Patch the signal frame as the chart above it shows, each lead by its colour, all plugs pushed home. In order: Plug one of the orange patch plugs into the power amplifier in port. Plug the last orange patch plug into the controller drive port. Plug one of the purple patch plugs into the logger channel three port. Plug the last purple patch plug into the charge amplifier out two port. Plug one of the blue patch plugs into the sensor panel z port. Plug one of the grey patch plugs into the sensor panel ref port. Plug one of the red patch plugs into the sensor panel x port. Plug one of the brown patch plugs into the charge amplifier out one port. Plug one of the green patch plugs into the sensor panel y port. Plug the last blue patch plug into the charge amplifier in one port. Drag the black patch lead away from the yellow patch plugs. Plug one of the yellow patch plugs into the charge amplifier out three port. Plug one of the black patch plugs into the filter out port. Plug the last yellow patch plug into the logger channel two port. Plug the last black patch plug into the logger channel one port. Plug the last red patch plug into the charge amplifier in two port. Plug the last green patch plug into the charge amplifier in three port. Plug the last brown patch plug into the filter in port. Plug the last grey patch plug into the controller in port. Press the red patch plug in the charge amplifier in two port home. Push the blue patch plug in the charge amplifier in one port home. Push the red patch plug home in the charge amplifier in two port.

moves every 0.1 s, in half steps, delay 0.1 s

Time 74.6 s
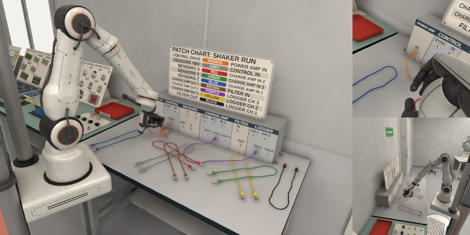C524 R460657551472596509531500595007t524547655i525587657m509562605r486558594l470556584e423519465

R393508474504434502500
R393510467504434502500
R398512463503434504500
R402520458503434504500
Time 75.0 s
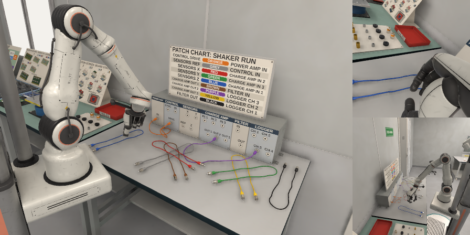C524 R433659543473596495476498597007t524547655i525587657m509562605r486558594l470556584e421519467

R409526457503436504500
R425534458503442504500
R446538464501454503500
R470526479499472502500
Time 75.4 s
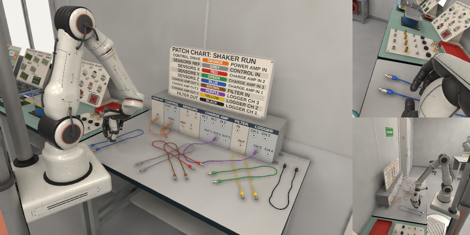C524 R416665534477596485436496577007t524547655i525587657m509562605r486558594l470556584e423521474

hold
hold
hold
hold
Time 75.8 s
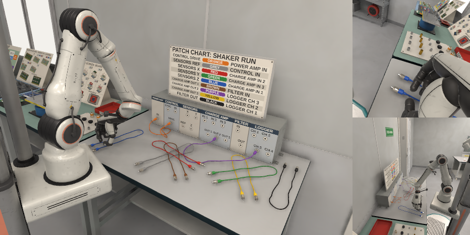C524 R413667532478596483430497572007t524547655i525587657m509562605r486558594l470556584e424521475

R478516496502502501500
R457532492501502503500
R462536492
R482532496
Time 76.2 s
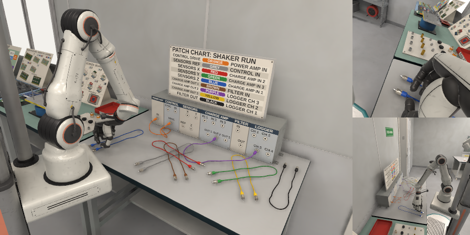C524 R408672531477596483431496572007t524547655i525587657m509562605r486558594l470556584e424523479

R493526496
R497520496
R499512497
R501506498
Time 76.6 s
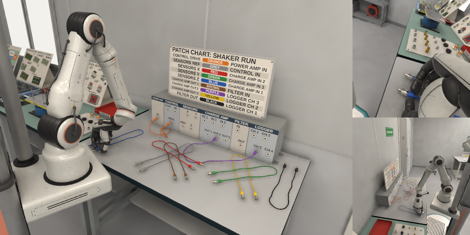C524 R406677531476596483431496572006t525547654i525587657m509562605r486558594l470556584e426525483

hold
Rt499499501
Rt499498501
hold
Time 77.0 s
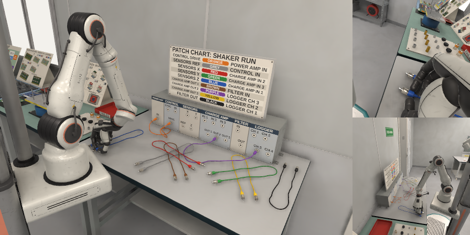C524 R406677531477596483431496572006t525548654i525587657m509562605r486558594l470556584e426525483

Rt499498502i500499500
hold
Rt499500502i500498500
R498502499t500503499i501496498m500500499r500500499l500500499
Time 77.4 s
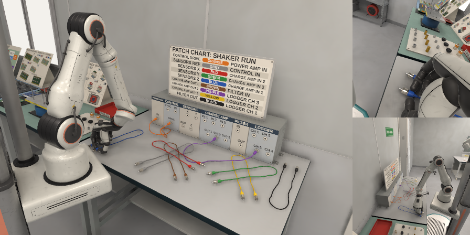C524 R406677531477596483431496572006t525547654i525587657m509562605r486558594l470556584e426525483

R497502501t500508497i501491496m500500496r500500496l500500496
R497502501t501515494i502486493m500500495
Rt501514494i502487494m500500495r500500496l501501496
Rt501512495m500500496r500500496l501501496
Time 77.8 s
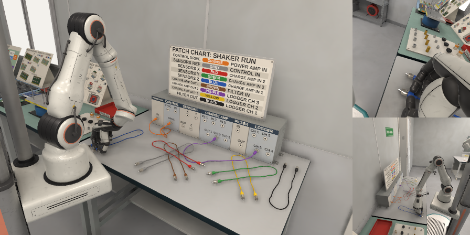C524 R406677531476596483431496572000t525552652i526581654m509562601r486557590l470556581e426525484

Rt501511496i502490496m500500496r500500496
Rt500507498i501493498m500500496r500501496l500501497
Rt501509496i502491496m500500496r500501496l500501497
R501498498t501510495i502490495m500500496r500501496l500501497
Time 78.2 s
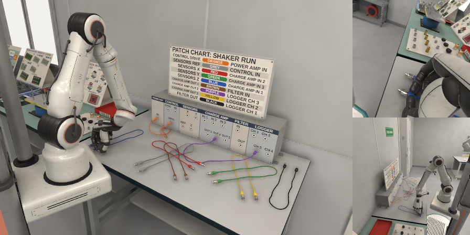C524 R406677531476596484431495573000t525553653i526581655m509562596r486558585l470557577e426525483

R501496498t501512494i502488493m500500496r500501496l500501497
R501492498t501510496i501490495m500501496l500501497
R499486497t501505498i501494497m500501496r499501497
R500482500t501503498i501496498m500501497r499502498l500501498
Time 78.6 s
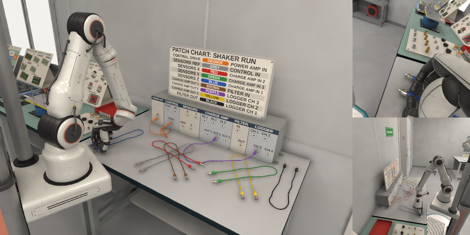C524 R406676531476596484431495572000t525553653i526581655m509562591r486559581l469559573e426524483

R511474510497514505500t501503498m500501499l500501499
R527464522496534509500t500506498i501494498r500502499
R548452535494550513500t500507498i501493498
R563444544494562513500t500509497i501491497
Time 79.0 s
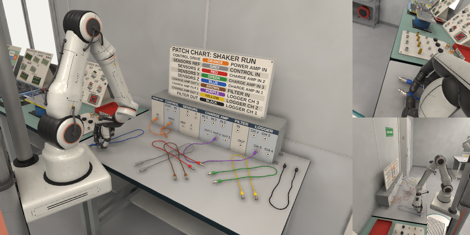C524 R408671534471595485441495580000t525553653i526581655m509564589r486560579l469560572e424522478

R580448551495566511500t501511496i502490495l501500501
R591458550495568506500t501513494i502488493
R601470548494568504500t502514493i503487492
R608480544493568501500t502515492i503486491
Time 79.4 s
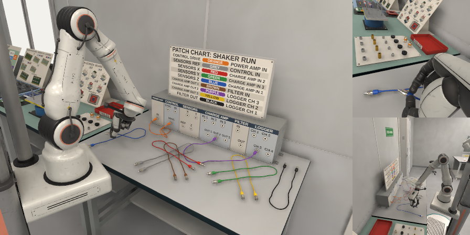C524 R427659547458591500492497600000t525553654i526580656m509564589r486561579l469560572e423519469

R610486539491570500500
R605490532491568500500t502516492i503484491
R605490527492570498500
R601490521492568498500
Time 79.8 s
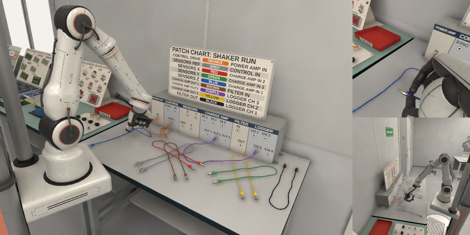C524 R448657556459590513537503593000t525553654i526580656m509564589r486561579l469560572e423519467

R597490517494568499500
R596490514494570499500
R590492507494570499500
R588490503496570498500
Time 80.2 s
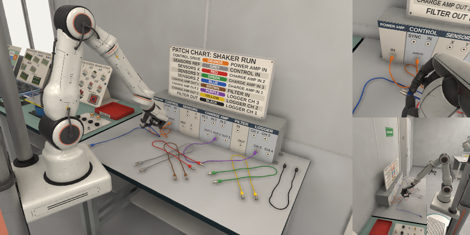C524 R470655561467590527578510562000t526553654i527580656m509564589r486561579l469560572e422519467

R580494500496568498500
R578496496496568498500
R574504490496570496500
R570516485495570493500
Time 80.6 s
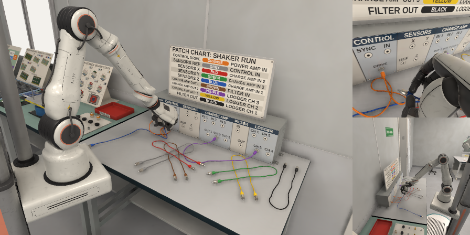C524 R492655561486591540599513507000t526553654i527580656m509564589r486561579l469560572e424521473

R565528485492568489500
R563538485489568486500
R555542487488560483500
R545538491492550480500
